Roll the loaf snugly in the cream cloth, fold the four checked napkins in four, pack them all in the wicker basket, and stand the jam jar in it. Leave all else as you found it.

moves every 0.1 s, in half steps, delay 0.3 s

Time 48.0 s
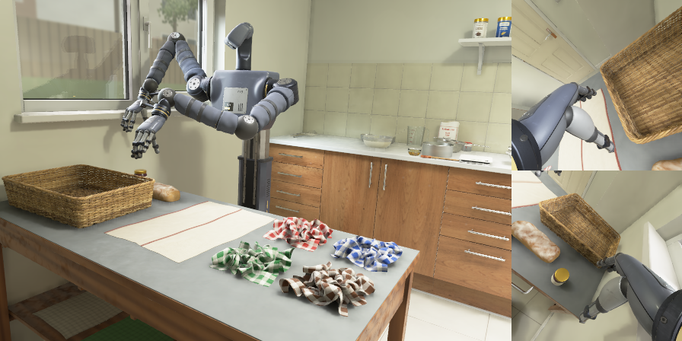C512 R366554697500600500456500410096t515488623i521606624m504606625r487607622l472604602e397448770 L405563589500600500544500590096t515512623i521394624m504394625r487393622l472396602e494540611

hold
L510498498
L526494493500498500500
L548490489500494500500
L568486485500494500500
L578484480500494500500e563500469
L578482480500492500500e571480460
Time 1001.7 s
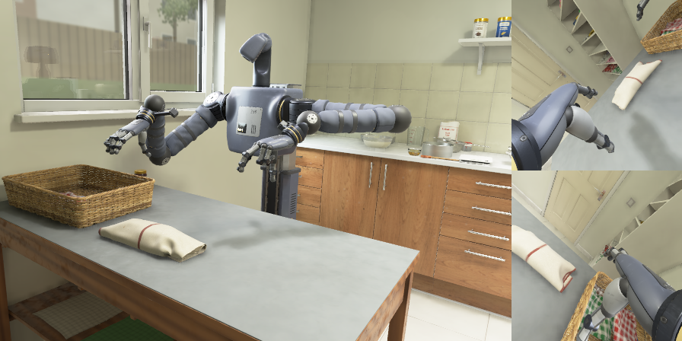C512 R402564563492598483460481410096t515464606i521630607m504630608r487630605l469625584e403576650 L506564523470594483581534547096t515512623i524396625m506394625r490460566l478461560e618523562

R535526441504508498500t500503501i500499500m500499500e505476462
R535530445504506498500t500509505i500495502m500497501e495466468
R533530447504506496500t500501501i500501500m500499500e493464470
R531532447504508496500t500504502i500497502m500498501e507472464
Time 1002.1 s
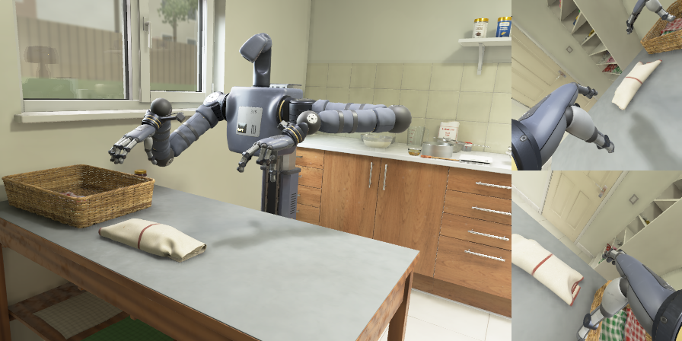C512 R410567549492599485455483412096t515468611i521625611m504625613r487626609l470622587e408574638 L506564523470594483581534547096t515512623i524396625m506394625r490460566l478461560e618523562

R531532447504508498500t500509505i500494504m500496502e527486457
R533532447504508498500t500498499i500501500m500501500e537492457
R535530445504508498500t500501501i500500501m500501500
R533530447504506498500t500492496i500504498m500503499
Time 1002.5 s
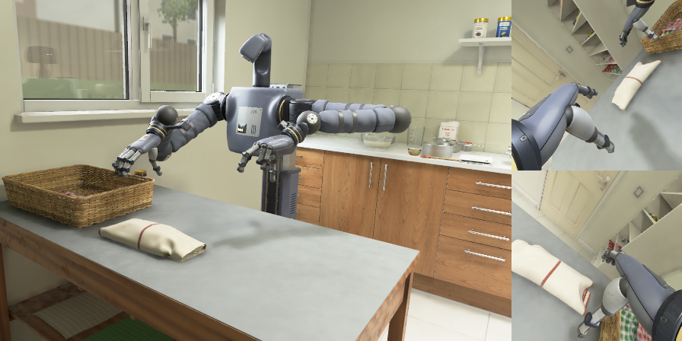C512 R417574537494599489450488414096t515472613i521624612m504623613r487625610l470621588e409567631 L506564523470594483581534547096t515512623i524396625m506394625r490460566l478461560e618523562

R525524457502504498500
R517518472502504498500e518486478
R510508486e504488488
hold
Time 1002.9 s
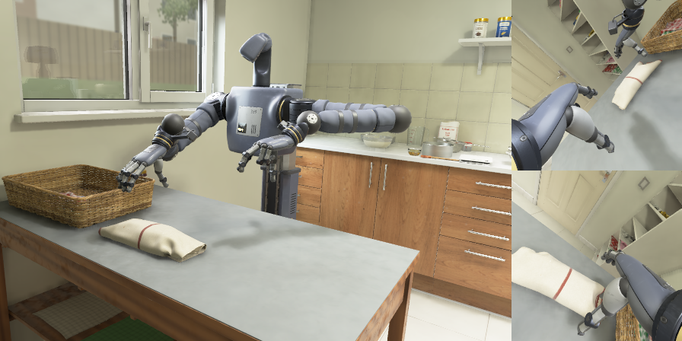C512 R424580527495600493445491417096t515474615i521622613m504623614r487625610l470621588e417565621 L506564523470594483581534547096t515512623i524396625m506394625r490460566l478461560e618523562

hold
hold
R504512494e496494500
R508526486500498498500e494486496
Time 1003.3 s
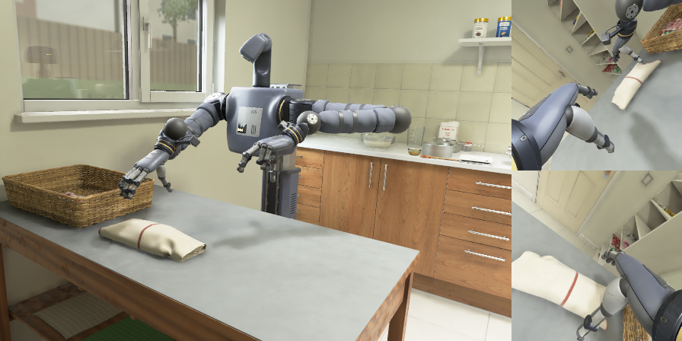C512 R427584521496600495443493418096t515469612i521624612m504624613r487625610l470621588e420563618 L506564523470594483581534547096t515512623i524396625m506394625r490460566l478461560e618523562

R512542478502498498500e498480490
R515552474502498498500t500502501i500499501r500498502l501498502e504480486
R515552476502498498500t500504502i500497502m500499501e506482486
R512546484502498498500t500502501i500498502m500498502e504486490
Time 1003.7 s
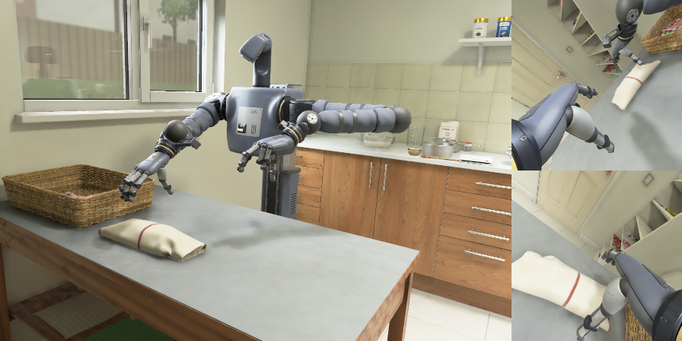C512 R428586520496600495444494417096t515469612i521624612m504624613r487625610l470621588e419561617 L506564523470594483581534547096t515512623i524396625m506394625r490460566l478461560e618523562

R506542492t500504502i500497502m500498501e500490494
R502538496t500499500i500500499e498492498
R500536500t500499499i500500499e496492500
R500536500e496492500
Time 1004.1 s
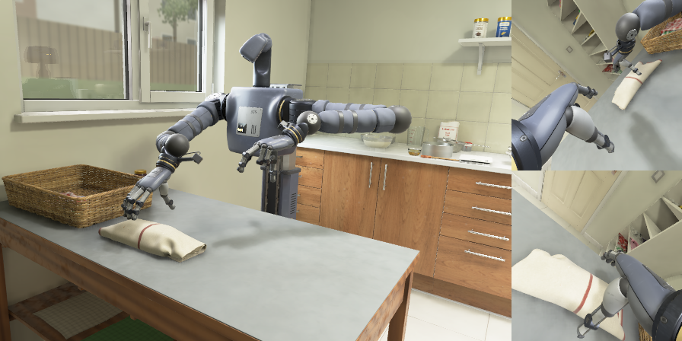C512 R431596516498600497445496417096t515472614i521622614m504624614r487623611l471619590e420557614 L506564523470594483581534547096t515512623i524396625m506394625r490460566l478461560e618523562

R500536500e498494498
R500534500e500494496
R500528500e500494496
R500520500e500496498
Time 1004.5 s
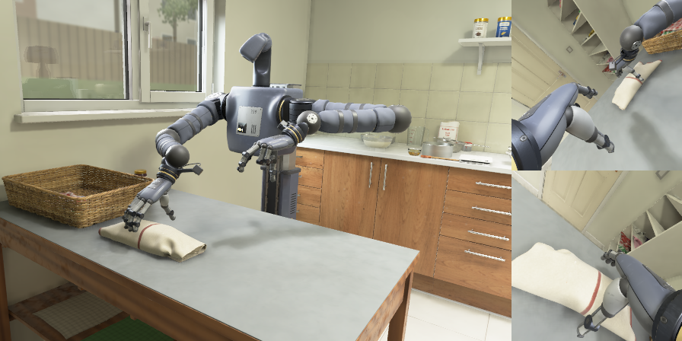C512 R432604515498600497445496416096t515472614i521621614m504622615r487623611l471619590e420556614 L506564523470594483581534547096t515512623i524396625m506394625r490460566l478461560e618523562

R500510500e500498498
hold
hold
hold
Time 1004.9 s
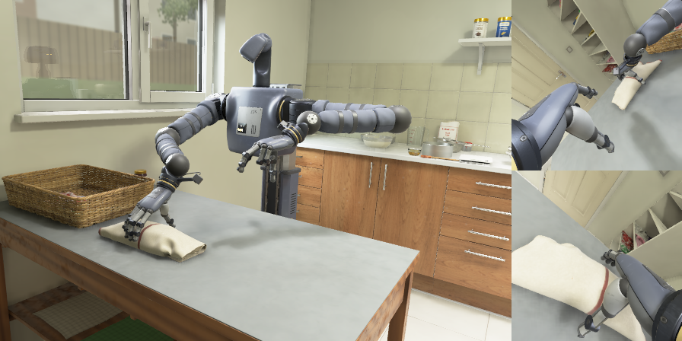C512 R432611515498600497445496416096t514472614i521621613m504622615r487623611l471619590e420555613 L506564523470594483581534547096t515512623i524396625m506394625r490460566l478461560e618523562

R500500500t501505504i500497503m500496504r500495504l501496504
hold
Rt500504503i500496503m500495504r500494504l500496504
Ri500495504m500494504r500494504l500495504
Ri500495504m500494504r500494503l500495504
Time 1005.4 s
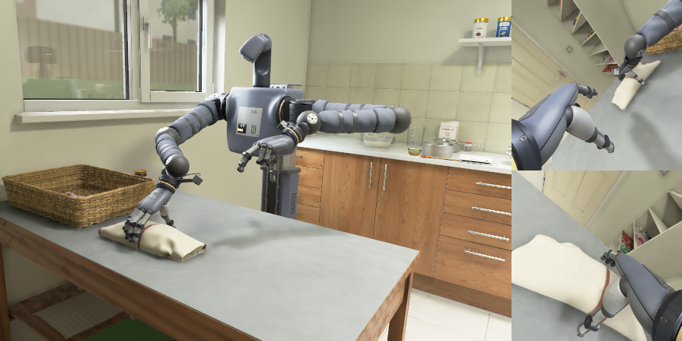C512 R432612514498600497445496416096t515473614i521621614m504622616r487622612l471618591e420554613 L506564523470594483581534547096t515512623i524396625m506394625r490460566l478461560e618523562

Rt500502500i500494503m500494503r500494503l500495504
Rt500503501i500492504m500494503r500495503l500495504
Rt500504502i500493504m500494503r500496503
Rt500504502m500495502r500496502l500493504
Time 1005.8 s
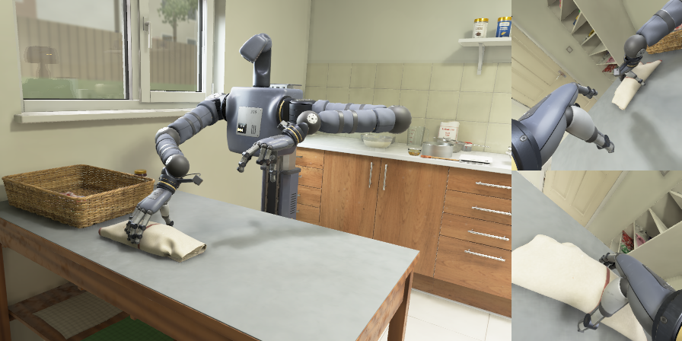C512 R432612514498600497445496416096t515477617i521616619m504614621r487614618l472612597e420554613 L506564523470594483581534547096t515512623i524396625m506394625r490460566l478461560e618523562

Rt500503502i500494502m500495501r500494501l500494504
Rt500504503i500494502m500495501r500494500l500497502
Rt500504502m500494500r500495500
Rt501506503i500497501m500495500r500495500l500499500
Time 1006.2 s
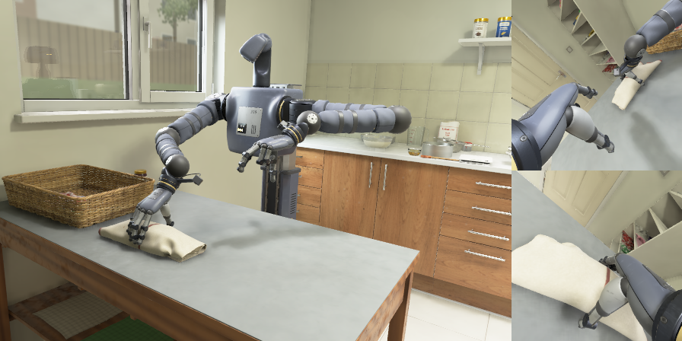C512 R432612514498600497445496416096t515482620i521607624m504606625r487607621l472604602e420554613 L506564523470594483581534547096t515512623i524396625m506394625r490460566l478461560e618523562

Rt501506503i500493501m500495500r500495500l500497502
Ri500494500m500495500r500495500l501500500
Rt500501500i500495500m500495500r500494500l500502499
Ri500500501l500501500
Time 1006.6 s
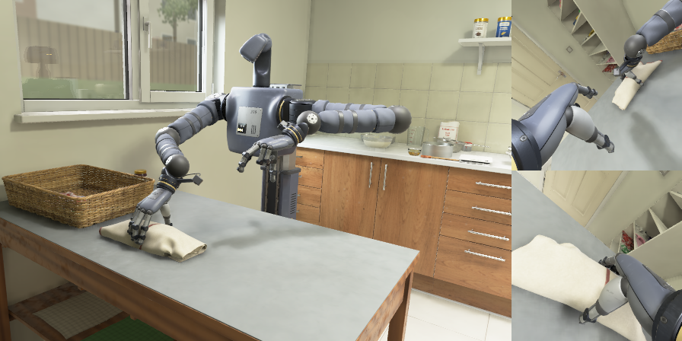C512 R432612514498600497445496416096t515487623i521602625m504601625r488600621l472601604e420554613 L506564523470594483581534547096t515512623i524396625m506394625r490460566l478461560e618523562

Rm500494500r500494500l500496502
Rr500498501
Ri500501500l500498501
Rt499509504m500499501l500497501
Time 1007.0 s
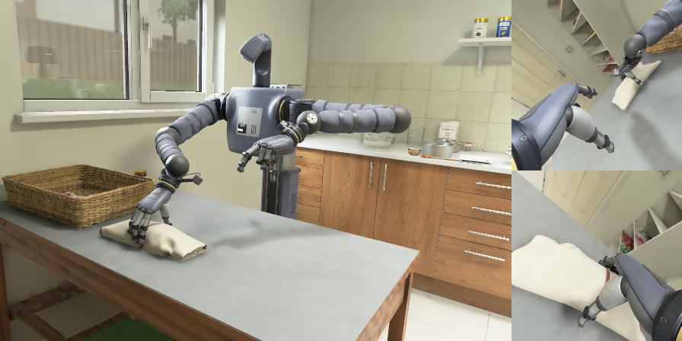C512 R432612514498600497445496416096t516483621i521601626m504599625r487598621l472601604e420554613 L506564523470594483581534547096t515512623i524396625m506394625r490460566l478461560e618523562

Rt499514505i500497501m500497501l500498501
Rt499518505i500495502m500495501
Rt500517504i500494502
Rt500515504r501499500
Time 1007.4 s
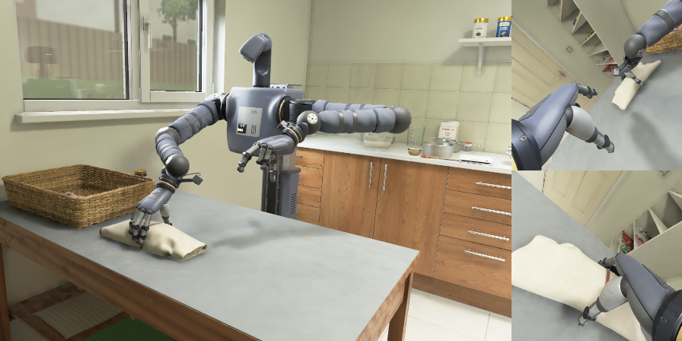C512 R432612514498600497445496416096t516486622i521602625m504599625r487598622l472597606e420554613 L506564523470594483581534547096t515512623i524396625m506394625r490460566l478461560e618523562

Rt500509503i500497501m501496500
hold
Rr500499500
hold
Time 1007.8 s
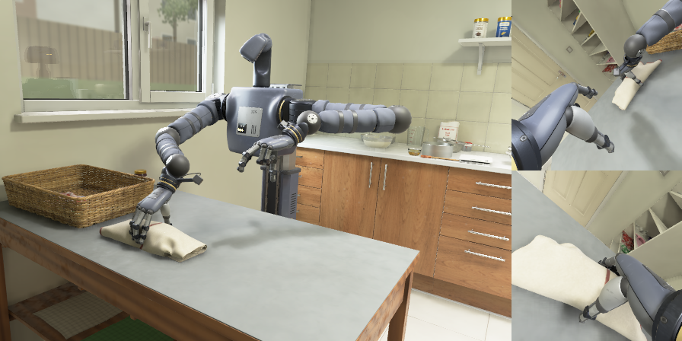C512 R432612515498600497445496416096t515487623i521603625m503600626r487599622l472596606e420554613 L506564523470594483581534547096t515512623i524396625m506394625r490460566l478461560e618523562

Rt500511503m500495500
Rt500512503i500496501r500498500
Rt500509503i500497501r500499500
hold
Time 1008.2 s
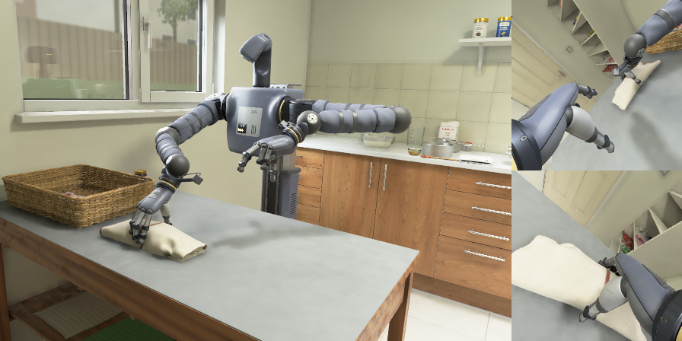C512 R432612515498600497445496416096t515488623i521602625m504600625r488599621l472596606e420554613 L506564523470594483581534547096t515512623i524396625m506394625r490460566l478461560e618523562

hold
Rm500495500
R498500500
R498496500
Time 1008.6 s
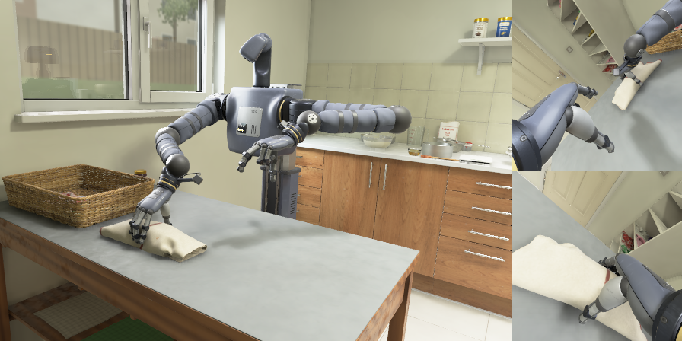C512 R432612515498600497445496416096t515487623i521603625m504600625r487599621l472596607e420554613 L506564523470594483581534547096t515512623i524396625m506394625r490460566l478461560e618523562

R498492500
R498486500
R498482500t500510503i500496501r500498500
R500480502t499511502i500496501m500494500
R500478502t499511502i500496501r500498500l500499500
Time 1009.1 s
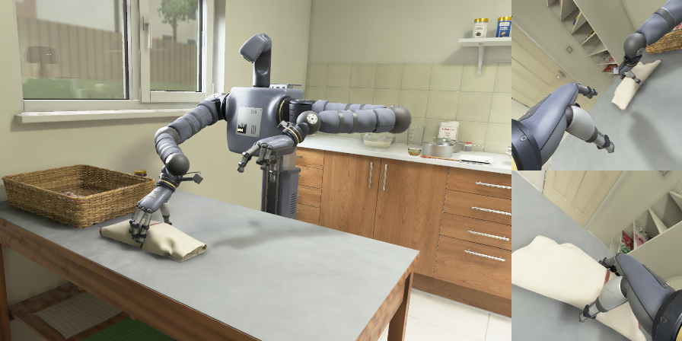C512 R432611515498600497445496416096t516489624i521602626m504600625r487599621l472596607e419554613 L506564523470594483581534547096t515512623i524396625m506394625r490460566l478461560e618523562

R500476502t499512502i500495501m500493500r500497501e490480498
R500474502e490476498
R500472504t500507501r500498500l500500501
R498472504t500506501i500497500m500496500r500499500l500499501
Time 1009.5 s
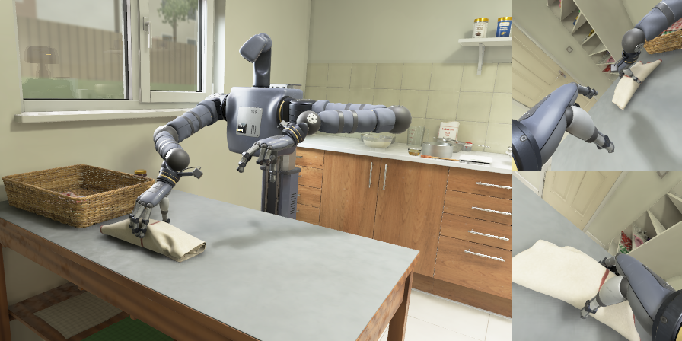C512 R432607515498600497445496416086t515496625i521598626m504597625r488597621l472595607e418553613 L506564523470594483581534547096t515512623i524396625m506394625r490460566l478461560e618523562

R498472504t500505500i500497500m500497500l500497501
R498472504r500499500
R498472504t500487497i500506498r500500499l500501500
R500480502t500491497i500502498m500495500r500496500l500494501
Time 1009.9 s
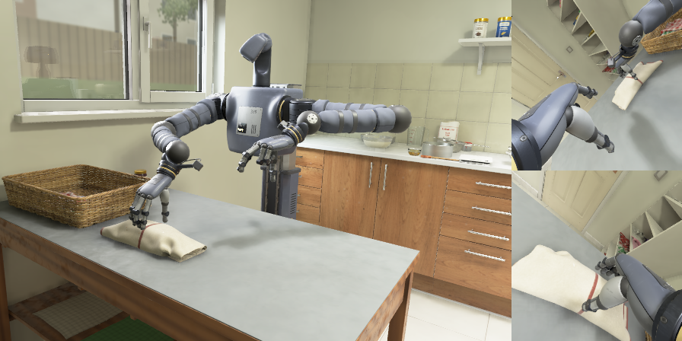C512 R431601515498600496445496416073t515505627i521594627m504592625r488595622l472595607e416549613 L506564523470594483581534547096t515512623i524396625m506394625r490460566l478461560e618523562

Rt500494498r500495500l500490502
Rt500502499i500496500m500495500r500494500
R500500500t500505500i500494500m500495500r500495500l500494500
Rt500506500i500494500m500495500r500495500l501496500
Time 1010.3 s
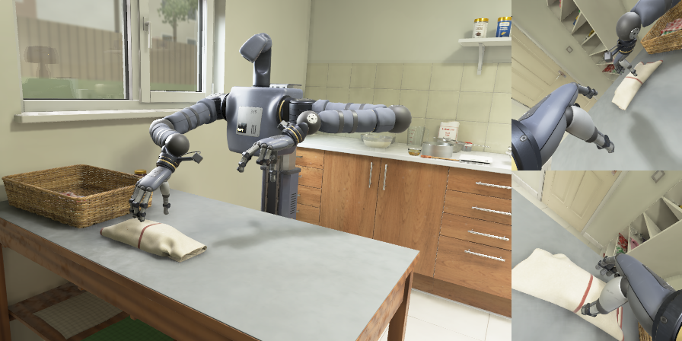C512 R431596516498600496445496417077t515499625i521595625m504588625r488592622l472589609e414546614 L506564523470594483581534547096t515512623i524396625m506394625r490460566l478461560e618523562

Rt500506500i500495500m500495500r500495500l500496500
Rt500506500i500495500m500495500r500495500l500495500
Rt500506500i500495500m500495500r500495500
Rt500505500i500495500m500495500r500495500l500496500
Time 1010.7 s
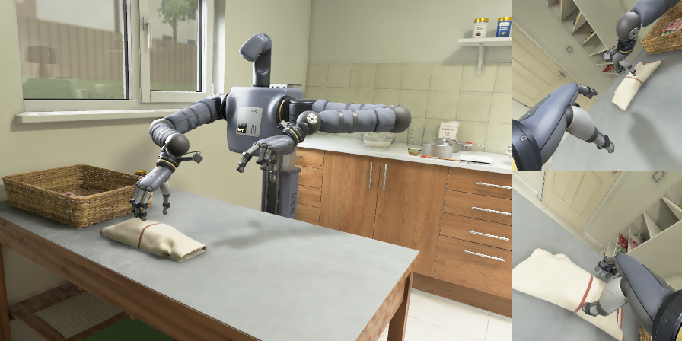C512 R431596516498600497445496416065t515505624i521588625m504582625r488586622l472581609e414546614 L506564523470594483581534547096t515512623i524396625m506394625r490460566l478461560e618523562

Rt500505500i500495500m500495500r500495500l500495500
Rt500505500i500495500m500495500r500495500l500495500
Rt500505500i500495500m500495500r500495500l500495500
Rt500505500i500495500m500495500r500495500l500495500
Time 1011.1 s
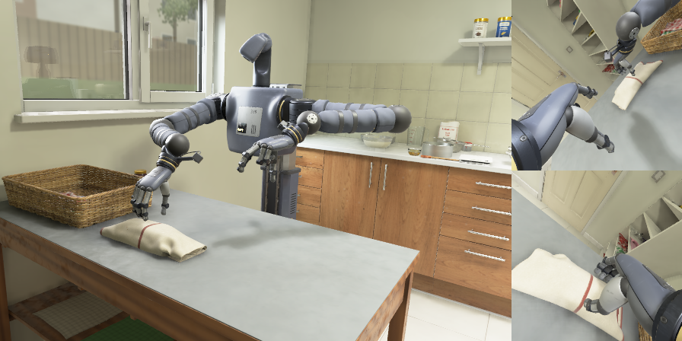C512 R431596516498600497445496416052t515511624i521582625m504575625r488579622l472575609e414546614 L506564523470594483581534547096t515512623i524396625m506394625r490460566l478461560e618523562

Rt500505500i500495500m500495500r500495500l500495500
Rt500505500i500495500m500495500r500495500l500494500
Rt500504500i500495500m500495500r500495500l501494500
Rt500505500i500495500m500495500r500495500l501494500
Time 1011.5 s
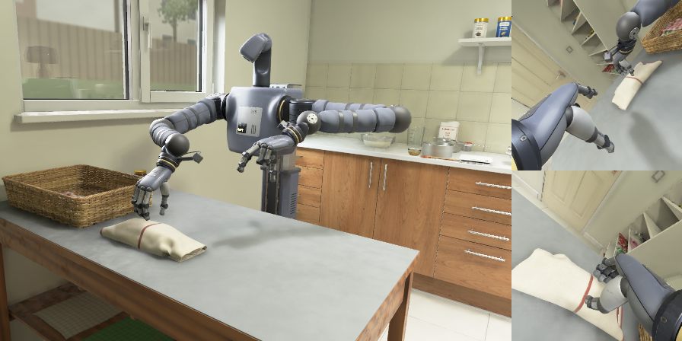C512 R431596516498600497445496416040t515517624i521576625m504569625r488573622l472568609e414546614 L506564523470594483581534547096t515512623i524396625m506394625r490460566l478461560e618523562

Rt500505500i500495500m500495500r500495500l500494500
Rt500505500i500495500m500495500r500495500l500495500
Rt500505500i500495500m500495500r500495500l500495500
Rt500505500i500495500m500495500r500495500l500495500
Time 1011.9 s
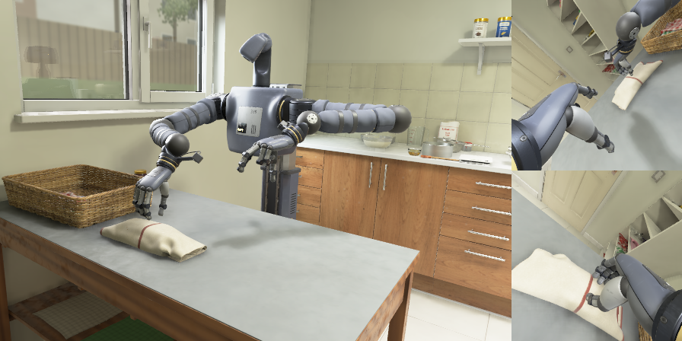C512 R431596516498600497445496416029t515522624i521570625m504563625r488567622l473562609e414546614 L506564523470594483581534547096t515512623i524396625m506394625r490460566l478461560e618523562

Rt500505500i500495500m500495500r500495500
Rt500505500i500495500m500495500r500495500
Rt499505500i500495500m500495500r500495500
Rt499505500i500495500r500495500
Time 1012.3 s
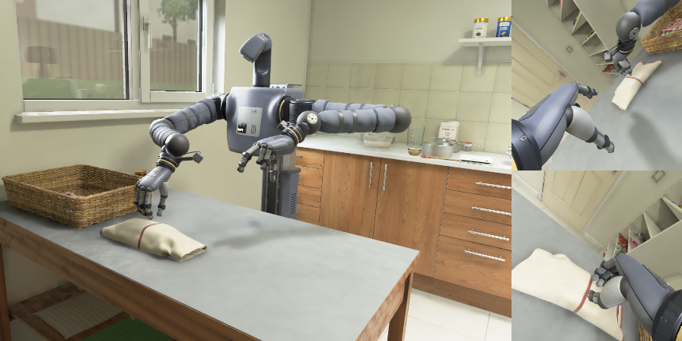C512 R431596516498600497445496416015t516529624i521563625m504556625r488560622l472554609e414546614 L506564523470594483581534547096t515512623i524396625m506394625r490460566l478461560e618523562

Rt500505500i500495500r500495500
Rt500505500i500495500r500496500
Rt500493500i500508500m500512500r500508499l500510500
Rt500483500i500519500m500523500r500522501l501517500
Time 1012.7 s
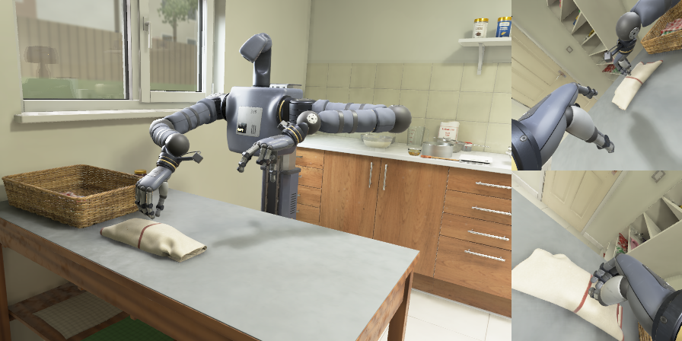C512 R431596516498600497445496416004t515535624i521557626m504551625r488554622l472553609e414546614 L506564523470594483581534547096t515512623i524396625m506394625r490460566l478461560e618523562

Rt500476500i500524500m500524500r500525501l500526500
Rt500474500i500527500m500522501r500524501l498527500
Rt500473500i500526500m500522501r500524500l498527496
Rt500475499i500526498m500527500r500525500l500523492
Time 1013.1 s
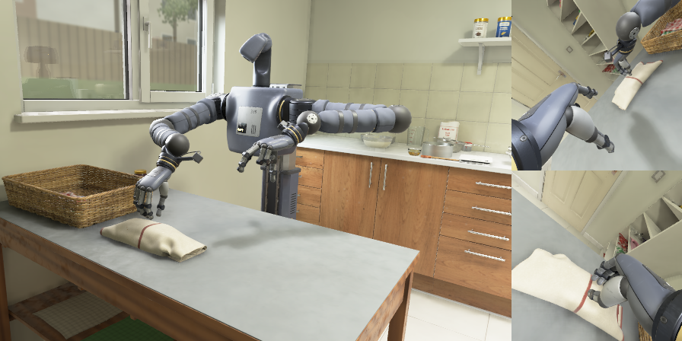C512 R431596516498600497445496416026t515526625i521568626m504567625r488567622l472566610e414546614 L506564523470594483581534547096t515512623i524396625m506394625r490460566l478461560e618523562

Rt500476494i500525493m500531494r500525495l501520489
Rt500478491i500522489m500526490r500527489l501519487
Rt499482491l501514490
Ri500509494m500510494r500512493
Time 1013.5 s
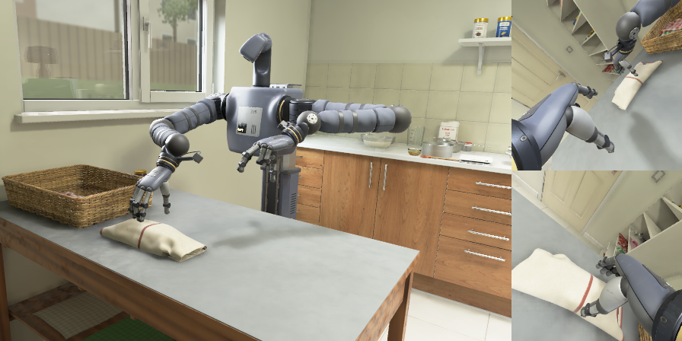C512 R431596516498600497445496416092t515493624i521603625m504598626r488599623l471599605e414546614 L506564523470594483581534547096t515512623i524396625m506394625r490460566l478461560e618523562

Rt499495496
Rt501498498l499505496
hold
hold
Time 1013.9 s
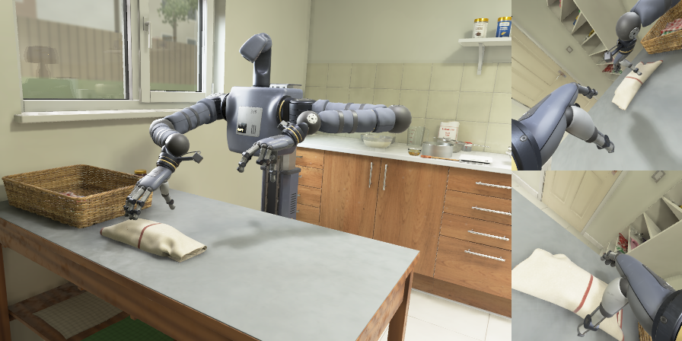C512 R431596516498600497445496416096t514472615i521621615m504621616r487622612l472615594e414546614 L506564523470594483581534547096t515512623i524396625m506394625r490460566l478461560e618523562

hold
R500500500502500498500
R500502498504500498500
R500502498506502496500
R500502498506502496500
R498502498506502496500e504486494
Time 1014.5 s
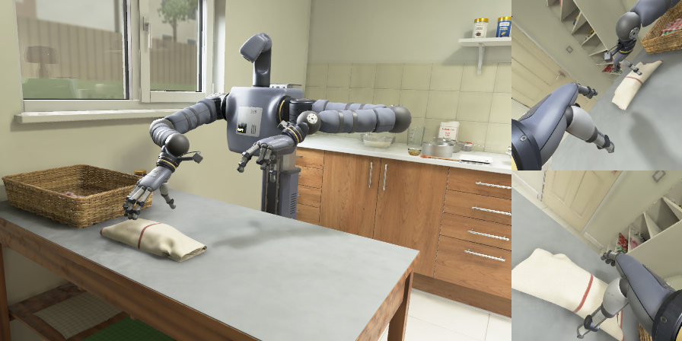C512 R431596516498600497445497416096t515471613i521622614m504622615r487623611l472618592e414546614 L506564523470594483581534547096t515512623i524396625m506394625r490460566l478461560e618523562

hold
R500500498504500498500e504486494
R502502498506500496500e508488492
R500502498506502496500
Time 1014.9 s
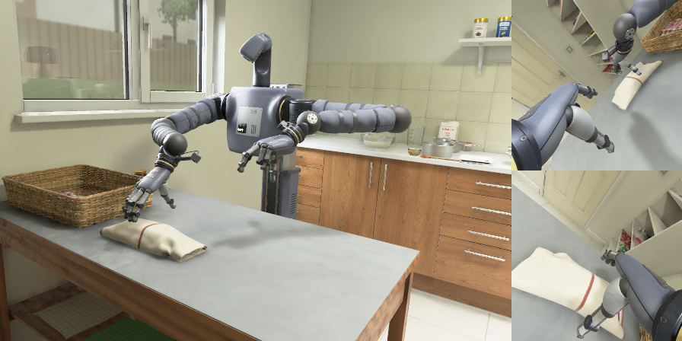C512 R431596516501600502444502417096t515471613i521622614m504622615r487623611l472618592e416545612 L506564523470594483581534547096t515512623i524396625m506394625r490460566l478461560e618523562

R500502500506502498500
R498500500506500498500
R500500498504500496500
hold
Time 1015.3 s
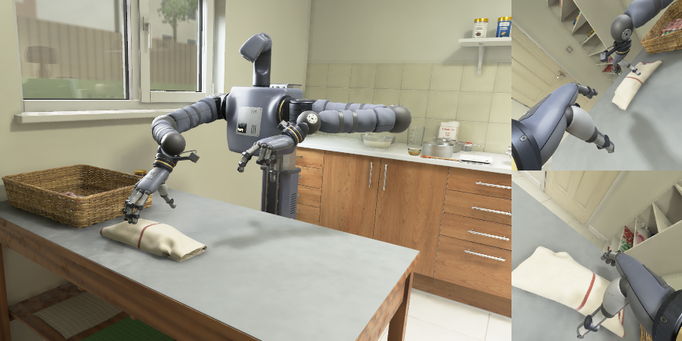C512 R432597515504600505444506418096t515471613i521622614m504622615r487623611l472618592e417543610 L506564523470594483581534547096t515512623i524396625m506394625r490460566l478461560e618523562

hold
hold
R498508500
R498518500
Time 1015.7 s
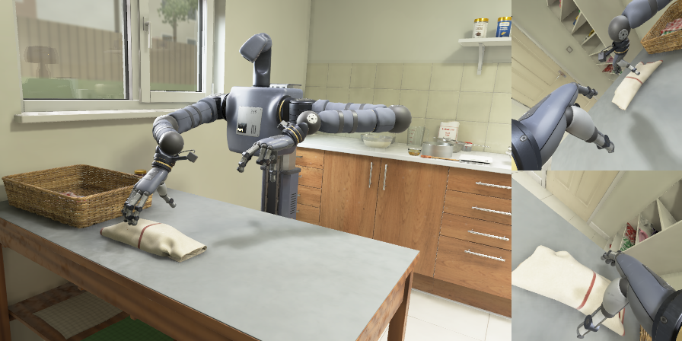C512 R432597515506599508444510418096t515471613i521622614m504622615r487623611l472618592e419542609 L506564523470594483581534547096t515512623i524396625m506394625r490460566l478461560e618523562

R500530500502500500500
R500536500
R502540500
R502538500
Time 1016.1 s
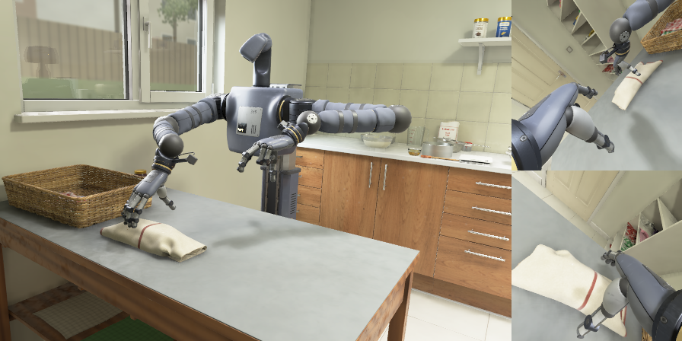C512 R431599515506599508444510418096t515471613i521622614m504622615r487623611l472618592e419543609 L506564523470594483581534547096t515512623i524396625m506394625r490460566l478461560e618523562

R502534502
R498528502
R498520500
R500514500
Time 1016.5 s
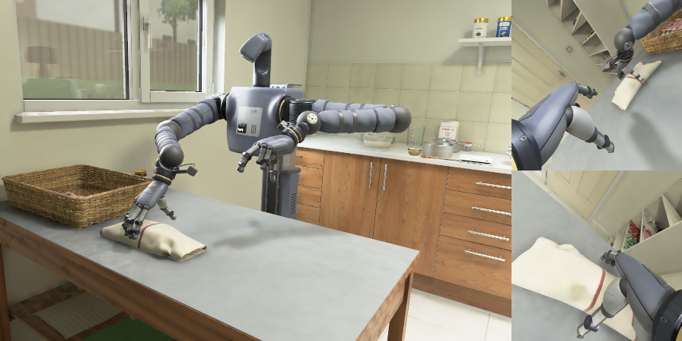C512 R432608515506599509444511418096t515471613i521622614m504622615r487623611l472618592e422547609 L506564523470594483581534547096t515512623i524396625m506394625r490460566l478461560e618523562

R500512500
R500512500
R500508500
R500506500
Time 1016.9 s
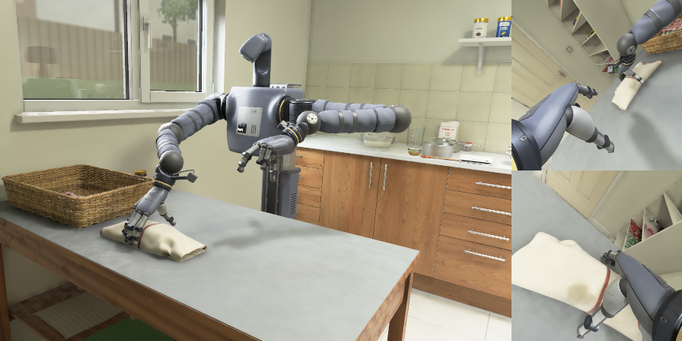C512 R432612515506599509444511418096t515471613i521622614m504622615r487623611l472618592e423550609 L506564523470594483581534547096t515512623i524396625m506394625r490460566l478461560e618523562

hold
hold
hold
Rt500505503i500493504m500494504r500495504l500495505
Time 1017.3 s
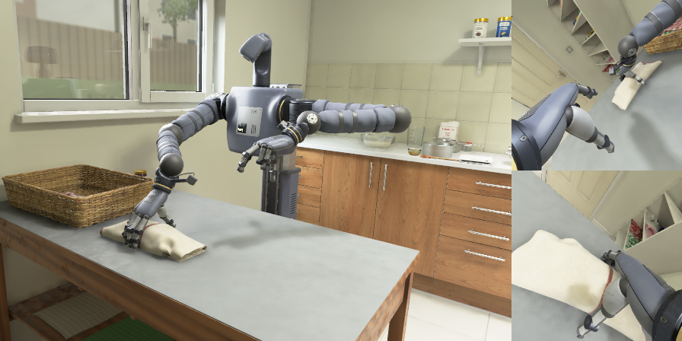C512 R431614515506599509444511418096t515471613i521622614m504622615r487623611l472618592e424551609 L506564523470594483581534547096t515512623i524396625m506394625r490460566l478461560e618523562

hold
Ri500494504m500494504r500495504l500495504
Ri500496503m500495504r500494504l500495504
Rt500502501i500496503m500495503r500494504l500490506
Rt500503501i500495503m500494503r500494503l500492505
Rt500504502i500494503m500494503r500494503l500496503
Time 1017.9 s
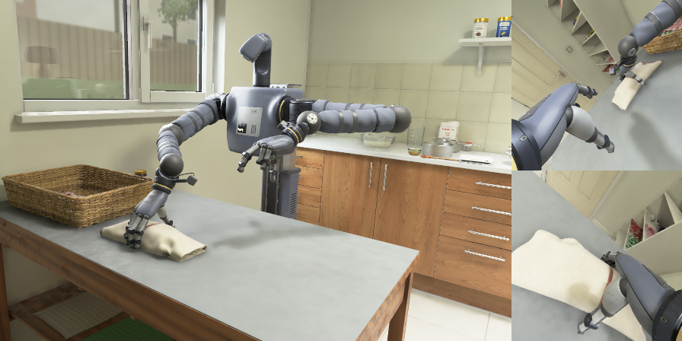C512 R432614515506599509444511418096t515476616i521615618m504617619r487618615l472611597e424551609 L506564523470594483581534547096t515512623i524396625m506394625r490460566l478461560e618523562

Rt500504503i500494503m500495503r500494503
Rt500503503m500495502r500495502
Rt500504503i500496502m500495501r500495501l500496502
Rt500507503i500496502m500495500r500495500l500496502
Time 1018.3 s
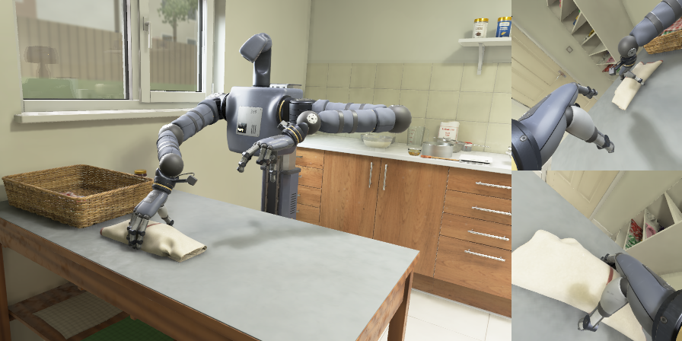C512 R431614515506599509444511418096t515479618i521610622m504610623r488611620l472602603e424551609 L506564523470594483581534547096t515512623i524396625m506394625r490460566l478461560e618523562

Rt500508503m500495500r500495500l500495502
Rt500508503i500501500m500495500r500495500l500495502
Rt500502501m500495500r500495500l500498501
Rm500495500r500494500l501500500
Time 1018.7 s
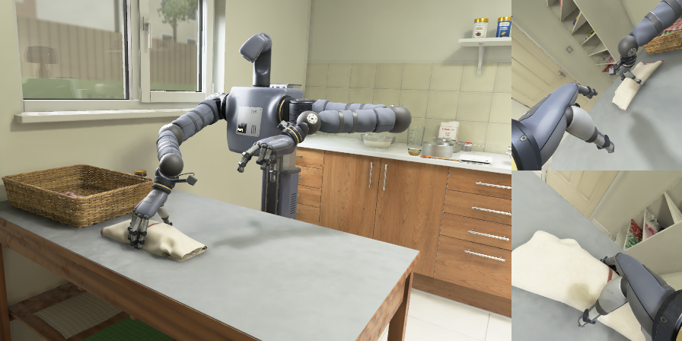C512 R431614515506599509444511418096t515484621i521606624m504604625r488604622l472598606e424551609 L506564523470594483581534547096t515512623i524396625m506394625r490460566l478461560e618523562

Rm500495500r500494500l500501500
Rm500495500r500494500
Rm500494500r500494500
Rr500498501
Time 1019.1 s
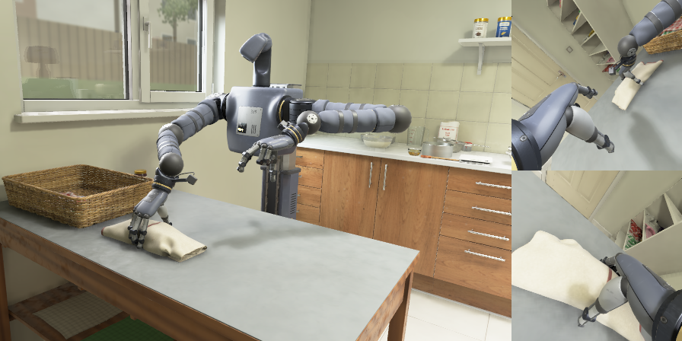C512 R431613515506599509444510418096t516483621i521607624m504598625r488598621l472595607e424550609 L506564523470594483581534547096t515512623i524396625m506394625r490460566l478461560e618523562

Rm500495500
Rt500506502i500499500m500499500
Rt500511503i500496501m500498500r500499500
Rt500517505i500493502m500496500
